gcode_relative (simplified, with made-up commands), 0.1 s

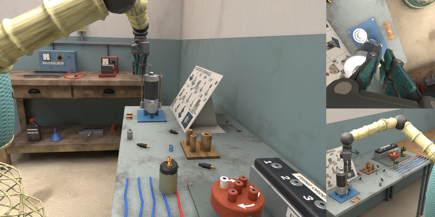R 765 -19 245, 0 0 -100, -40 92 0, 9. Base. Camera 242 -1064 392, 52 81 -29, 85 -53 3

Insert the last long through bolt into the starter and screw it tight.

G91 G1 X-0.1 Y2.6 Z-0.5 A0.0 B0.0 C-11.2 S0.0
